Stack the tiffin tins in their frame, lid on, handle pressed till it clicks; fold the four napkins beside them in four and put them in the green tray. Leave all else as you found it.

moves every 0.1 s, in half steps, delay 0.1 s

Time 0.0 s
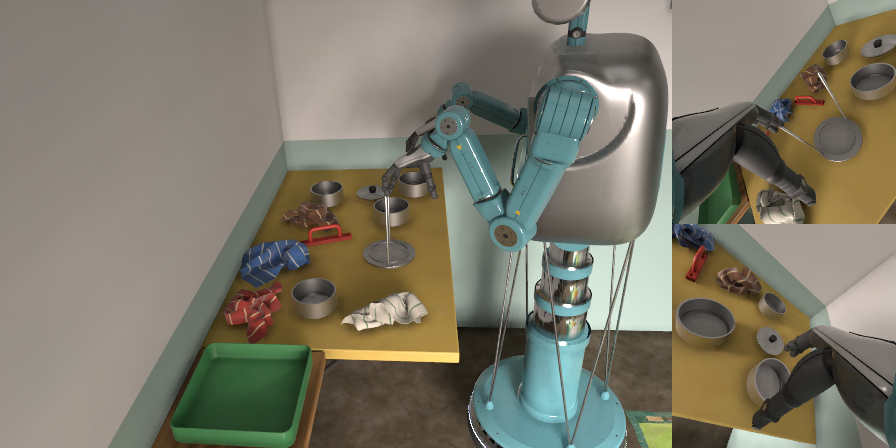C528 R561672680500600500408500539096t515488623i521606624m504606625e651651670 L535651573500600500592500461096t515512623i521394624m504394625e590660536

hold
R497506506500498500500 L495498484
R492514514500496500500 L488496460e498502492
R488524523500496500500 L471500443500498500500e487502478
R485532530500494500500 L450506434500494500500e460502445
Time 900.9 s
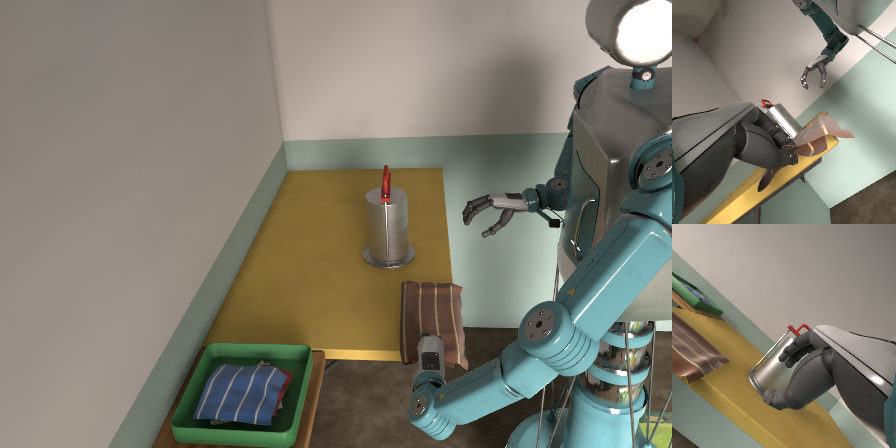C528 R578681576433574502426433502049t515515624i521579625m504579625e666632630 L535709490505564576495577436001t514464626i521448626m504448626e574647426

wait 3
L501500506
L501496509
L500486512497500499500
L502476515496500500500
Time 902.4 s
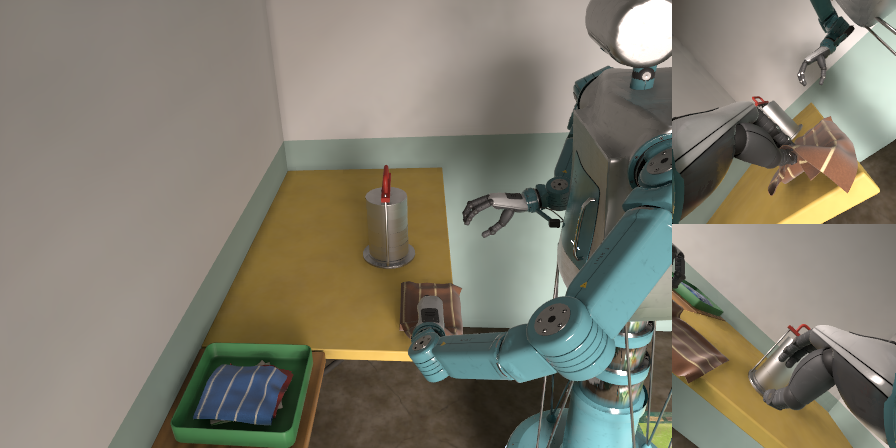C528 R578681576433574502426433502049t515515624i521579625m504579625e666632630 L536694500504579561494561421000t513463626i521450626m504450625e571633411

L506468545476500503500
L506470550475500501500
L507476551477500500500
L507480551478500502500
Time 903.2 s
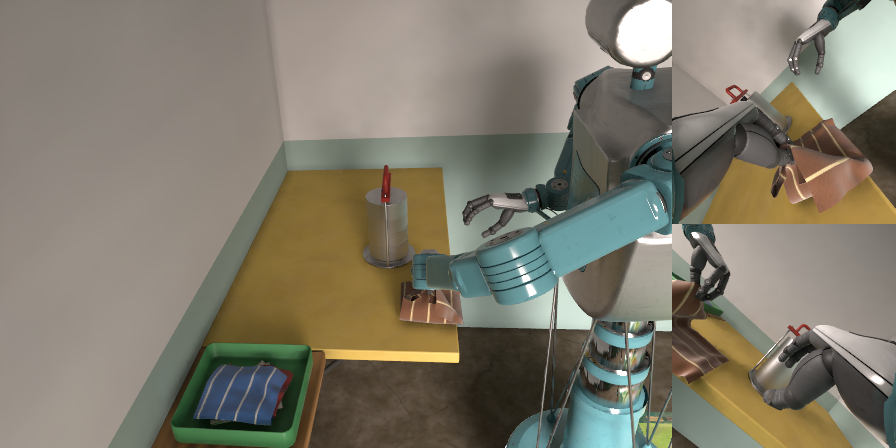C528 R578681576433574502426433502049t515515624i521579625m504579625e666632630 L539685521502595531493531405000t513463626i521450626m504450625e553608426

L506506554478498502500
L506512554478500502500
L507518551478500502500
L505520548478500502500
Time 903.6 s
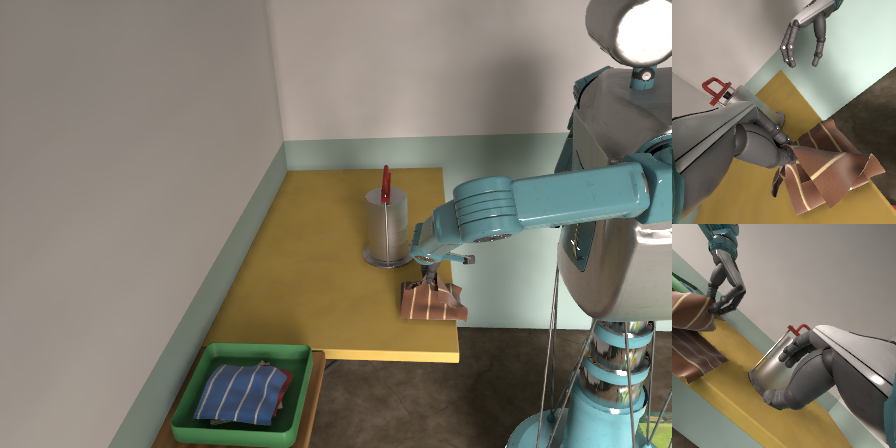C528 R578681576433574502426433502049t515515624i521579625m504579625e666632630 L541686532501599515493515401000t513463626i521450626m504450625e548597447

L507520543479500503500
L506522538479500503500
L505526532480500502500
L503528528480500502500e521510571
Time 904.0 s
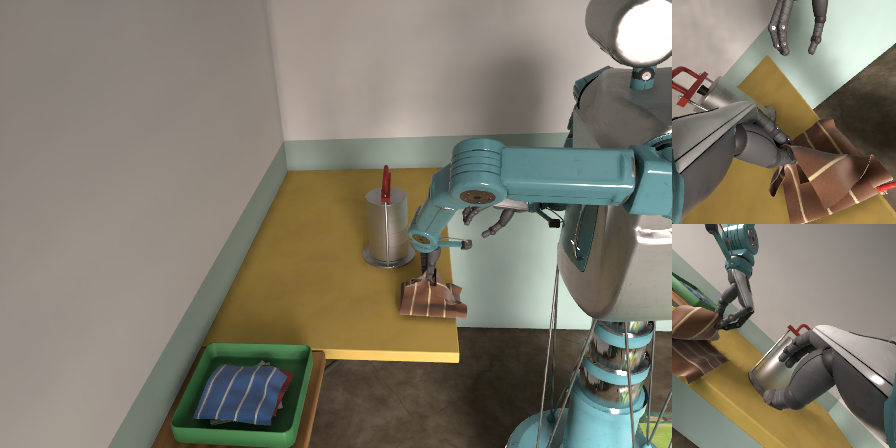C528 R578681576433574502426433502049t515515624i521579625m504579625e666632630 L542691540500600499493499400000t513463626i521450626m504450625e551592469

L503524521482500501500
L502518515487500501500
L501510509
hold
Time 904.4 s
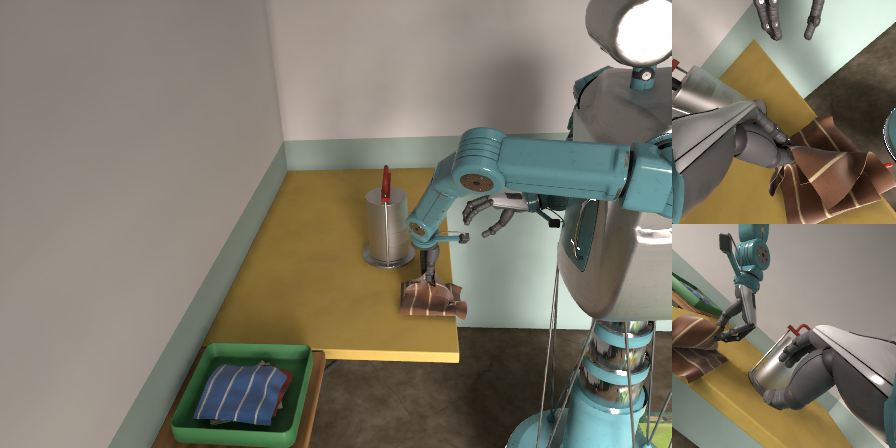C528 R578681576433574502426433502049t515515624i521579625m504579625e666632630 L542696545499599486493486401000t513463626i521450626m504450625e555593481

hold
hold
hold
L501502506491500501500e507502517
L502504515484500500500
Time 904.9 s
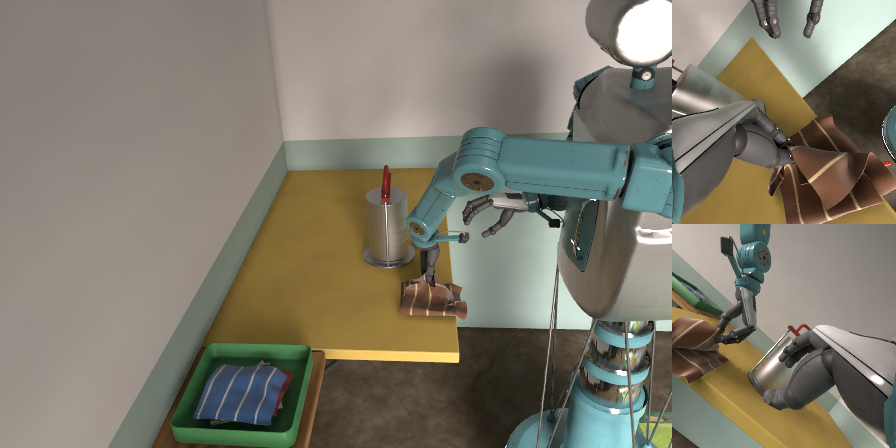C528 R578681576433574502426433502049t515515624i521579625m504579625e666632630 L542696545499599486493486401000t513463626i521450626m504450625e555594482

L504508523476500503500e525518546
L505510527470500504500e530534550
L505510527469502502500e531554544
L506510526470502501500e529578529
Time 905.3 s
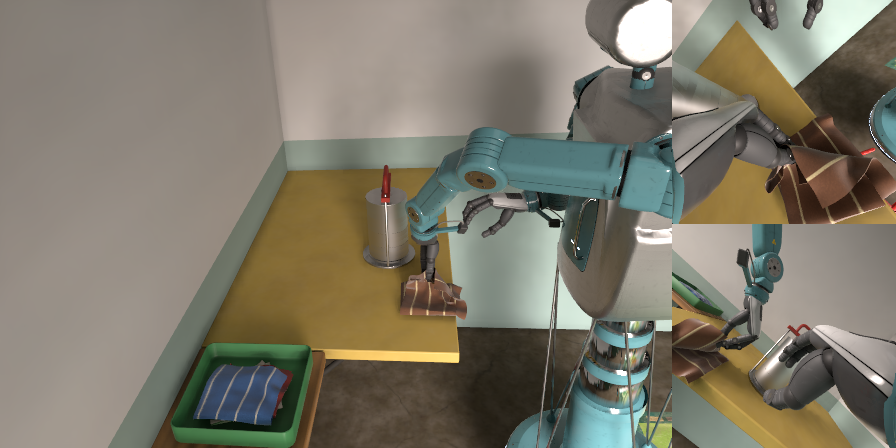C528 R578681576433574502426433502049t515515624i521579625m504579625e666632630 L543698549498595470493470405000t513463626i521450626m504450625e560598490

L505510525479502503500e528588516
L499516514486498504500e528586509
L497518506e526568505
L497520502497500502500e524554502
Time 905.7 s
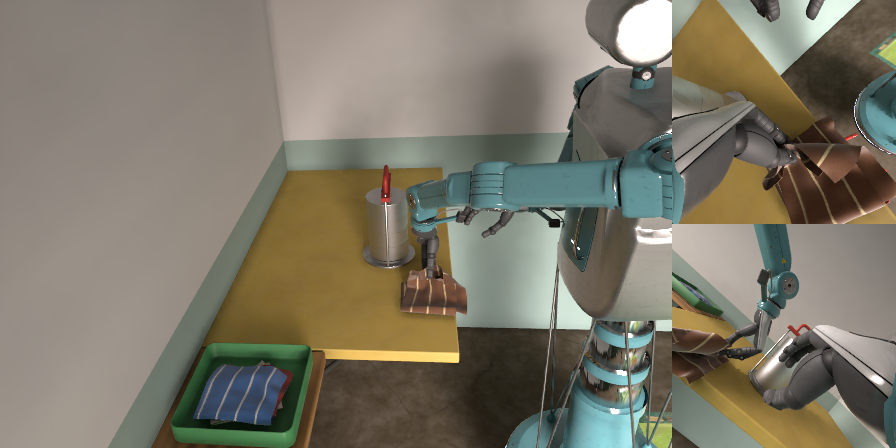C528 R578681576433574502426433502049t515515624i521579625m504579625e666632630 L544700553497589455493455411000t513463626i521450626m504450625e567615495

L499514503e522544501
L498510501e519538500
L496504498e512522497
Le504508500
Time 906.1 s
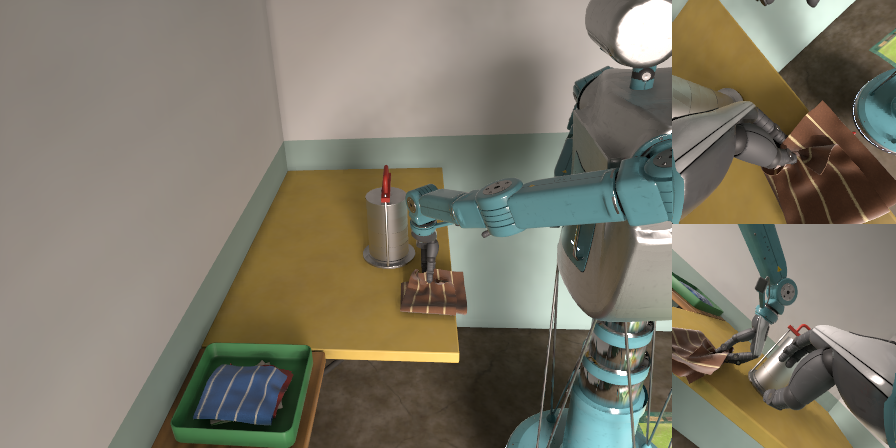C528 R578681576433574502426433502049t515515624i521579625m504579625e666632630 L544703553497588453493453412000t513463626i521450626m504450625e571625495

hold
hold
hold
L501500502500498500500
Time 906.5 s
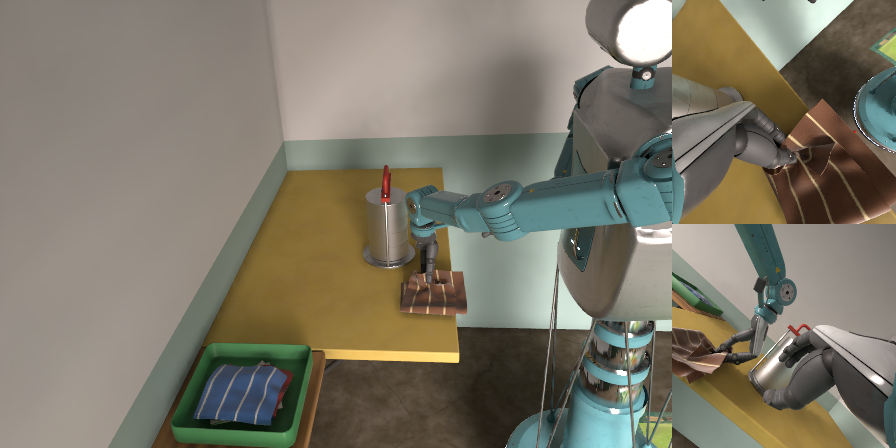C528 R578681576433574502426433502049t515515624i521579625m504579625e666632630 L544703553496588453493453412000t513463626i521450626m504450625e572626495

hold
L499502503502500499500t504480493i499510496m500504498
L499504505504500500500t503488496i500504498m500500499
L500504507507500500500t502496498i500497500m500496500
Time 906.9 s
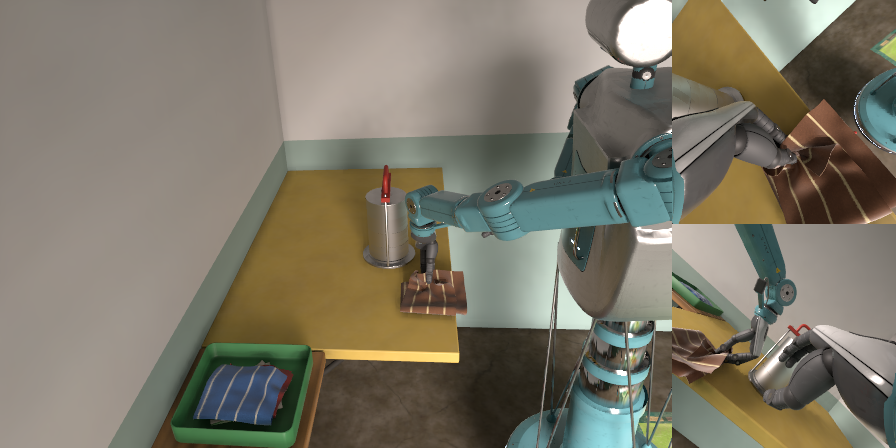C528 R578681576433574502426433502049t515515624i521579625m504579625e666632630 L544704554497589454494454412000t513463626i521450626m504450625e572626495

L499504505509500499500t502504499i500489501m500491500
L500502507511500498500t502500499i500495499m500495500
L500502507512500500500t502507499i500491499m500492500
L501502509512500500500t500503500i500498499m500497500
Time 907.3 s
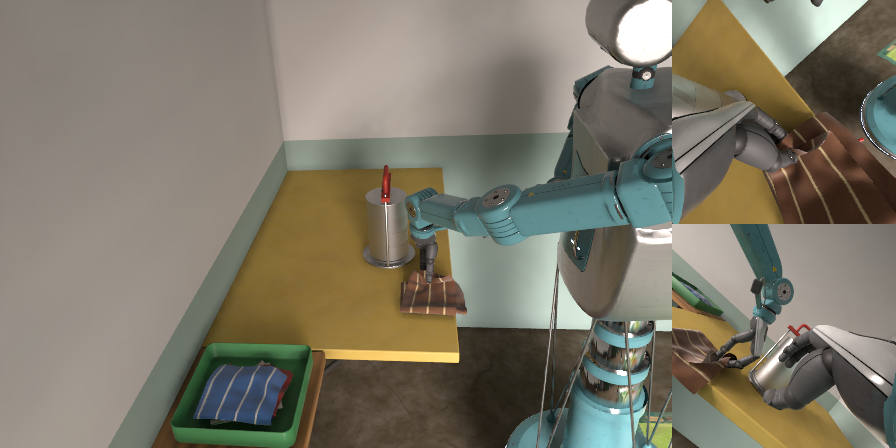C528 R578681576433574502426433502049t515515624i521579625m504579625e666632630 L544704555497592460494460409005t515463624i521442626m504443625e571628493

L501502509513502499500t500508500i500493500m500492500
L502502508515502498500t500504500i500497500m500496500
L502502508518502499500t500509500i500492500m500492500
L502500508520502498500t500504500i500496500m500497500
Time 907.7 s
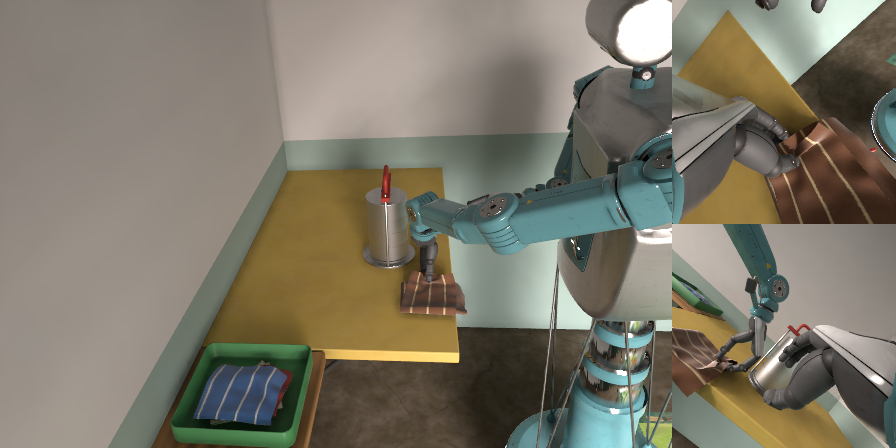C528 R578681576433574502426433502049t515515624i521579625m504579625e666632630 L544705558497595470492470405018t515469624i521437625m504436625e569630488

L502500508520504498500t500508500i500492500m500492500
L501500506516504500500
L501500502509502499500t500505500
hold
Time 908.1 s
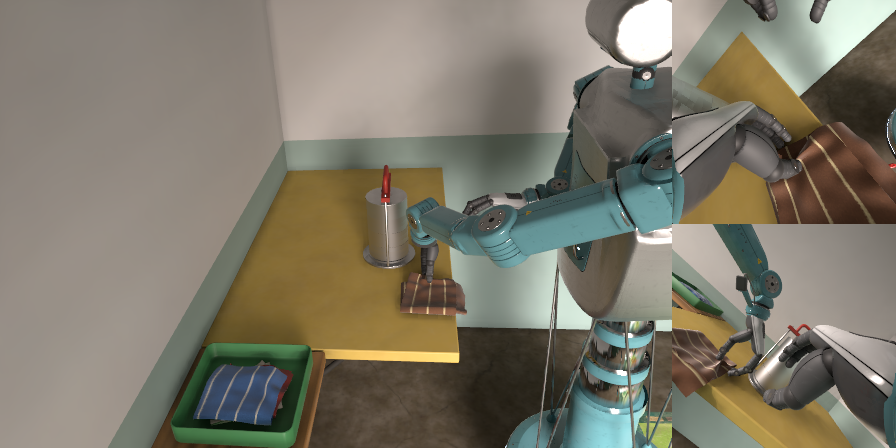C528 R578681576433574502426433502049t515515624i521579625m504579625e666632630 L544705559498598482490482402033t515477624i521429625m504428625e567633482

hold
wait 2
L502490499504498500500t500501500i500499500
L502480496509496499500t500502500i500498500m500499500
L504470491515494498500
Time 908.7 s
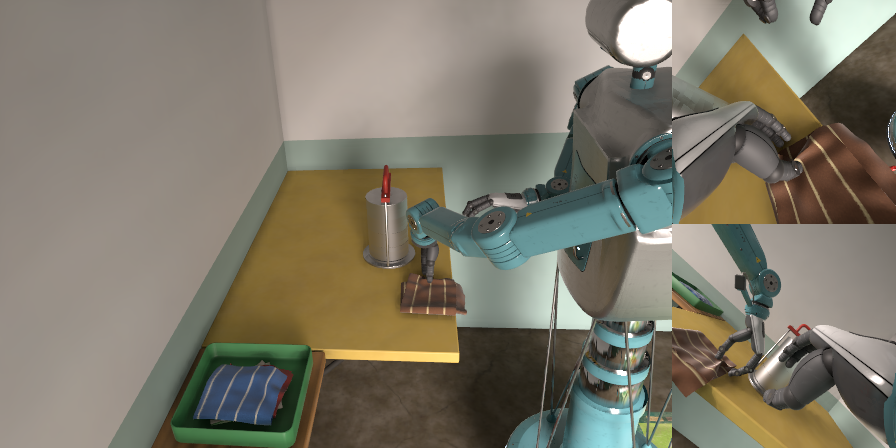C528 R578681576433574502426433502049t515515624i521579625m504579625e666632630 L545704560498599484490484402036t515479624i521428625m504427625e567634480

L507464489518492499500t500503500i500498500m500497500
L512462486522488498500
L517462485525484499500t500503500i500498500m500497500
L522464482528482500500e508536423
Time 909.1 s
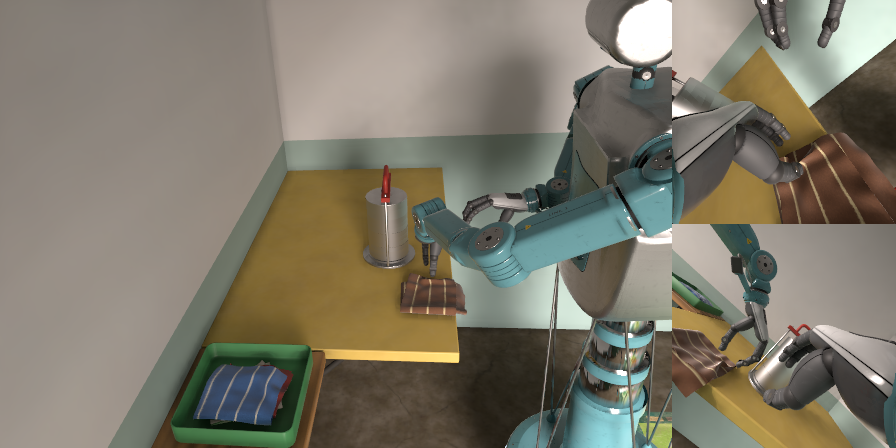C528 R578681576433574502426433502049t515515624i521579625m504579625e666632630 L546697558499600497496497400041t515481624i521425625m504425625e563635468

L527466482528480500500t500502500i500497500m500498500e546576433
L526472480527478503500e581598448
L523480477525478504500t500502500i500497500m500498500e598594461
L523490477525478504500e600580469
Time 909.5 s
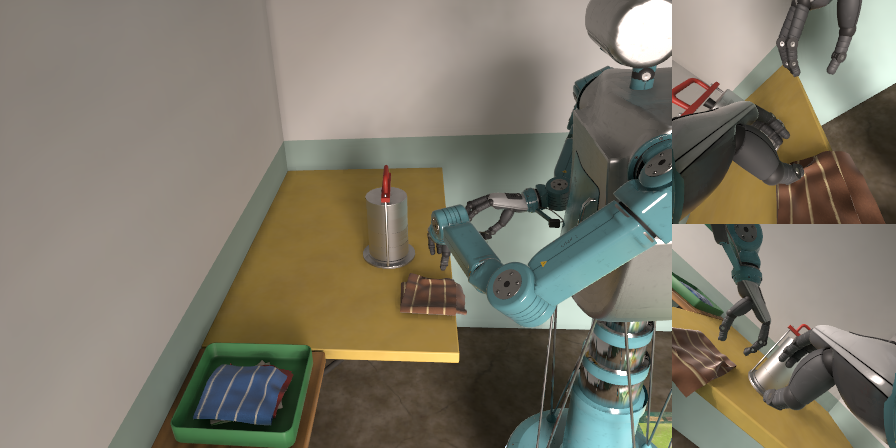C528 R578681576433574502426433502049t515515624i521579625m504579625e666632630 L551689555498598517511517402045t515483624i521423625m504423625e571649453

L524500479525478506500t500503500i500498500m500498500e602568472
L524504479523478507500m500498500e601556475
L526504480523478507500t500503500i500498500m500498500e603544478
L527504482524476509500m500498500e609536484
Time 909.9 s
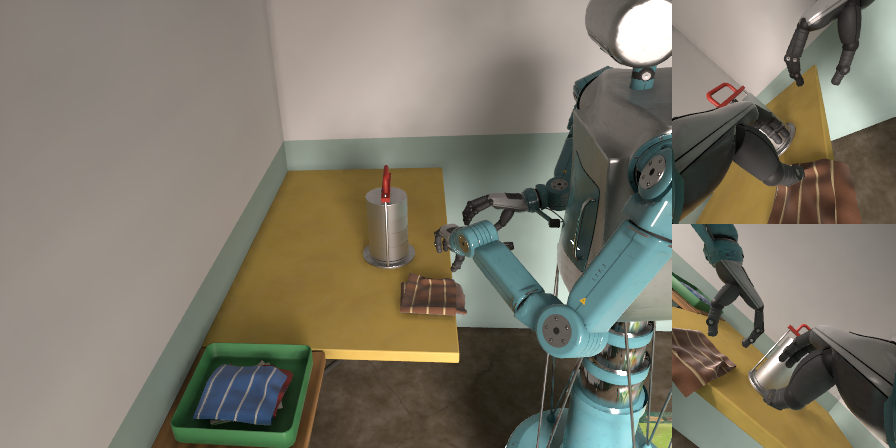C528 R578681576433574502426433502049t515515624i521579625m504579625e666632630 L556688551490593534525536410050t515486624i521421625m504421625e592664447

L528506481524476509500t501502500i500498500m500498500e618530491
L528506481522478510500t501502500i500498500m500498500e623522499
L526506480521478511500t500502500i500498500m500498500e624512510
L521506485518480510500t500502500e603502513
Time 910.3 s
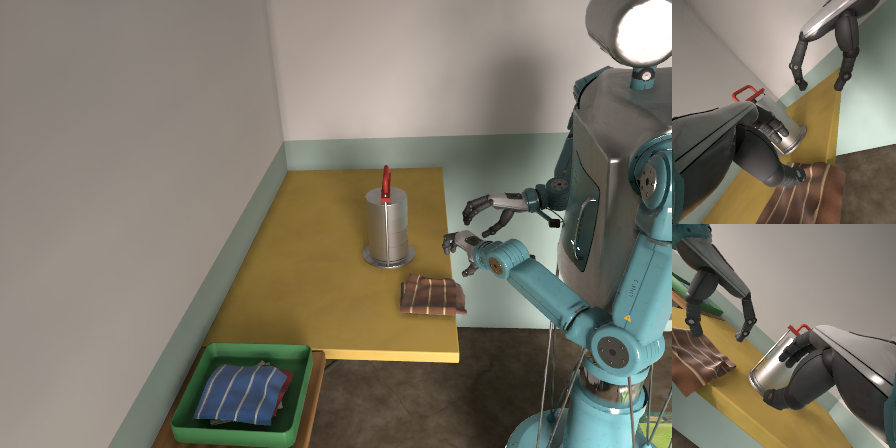C528 R578681576433574502426433502049t515515624i521579625m504579625e666632630 L561688547478585547537552423054t515488624i521419625m504418625e617670444

L514506489512486509500e573496510
L508504493505492504500
hold
L500500500500500500500
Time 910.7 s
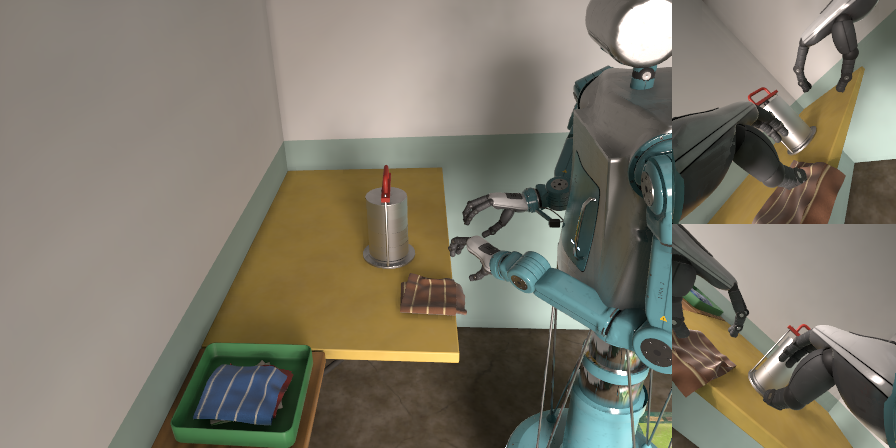C528 R578681576433574502426433502049t515515624i521579625m504579625e666632630 L564689544468579552541561433057t515490624i521417625m504417625e633670446

hold
hold
L508502490504492502500t500501500i500498500m500498500
L516506479508484505500t500502500i500497500
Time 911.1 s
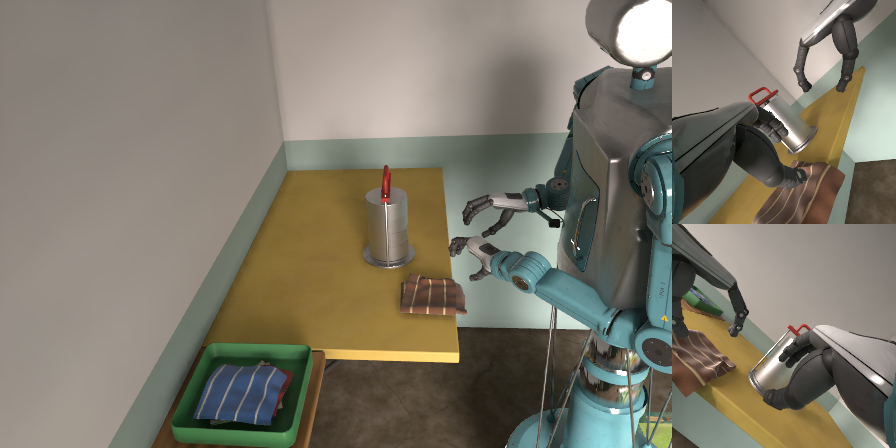C528 R578681576433574502426433502049t515515624i521579625m504579625e666632630 L564689544467579552541562433057t515490624i521417625m504417625e633670446

L520512472510478508500t500503500i500497500m500497500
L519518470512474512500t500502500
L517526474514472512500t500503500i500497500m501497500
L515532477515474514500i500498500
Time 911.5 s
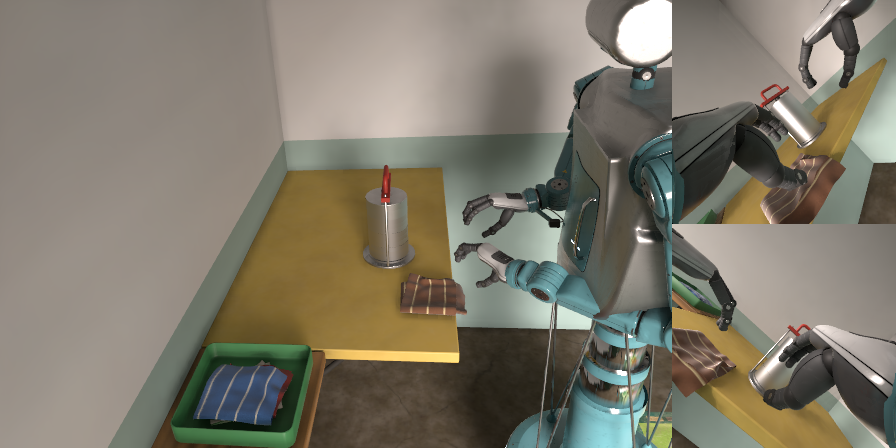C528 R578681576433574502426433502049t515515624i521579625m504579625e666632630 L568691539455573552547568444062t515492624i521414625m504415625e647667447

L511538484515476517500t500504500i500496500m500496500e511496498
L508542490515476517500t500502500i500499500m500498500e487506498
L503546494516476519500t500504500i500496500m500496500e468512505
L499548498515480521500t500502500i500498500m500498500e454516516
